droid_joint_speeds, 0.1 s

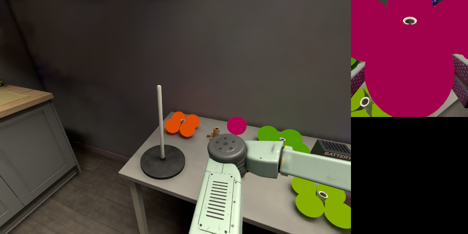R joints -8 94 75 114 137 84 -72, 694 -442 243, 73 -46 -50, -54 -84 0, 113. Torso joints 613. Base. Head 21 30. Camera 240 32 588, 81 31 -50, 36 -93 0

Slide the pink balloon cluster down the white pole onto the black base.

[-0.57, 0.02, -0.34, 0.47, -0.27, 0.20, 0.05, 0.08, 0.000, 0.000, 0.000, 0.00, 0.00, 0.00]
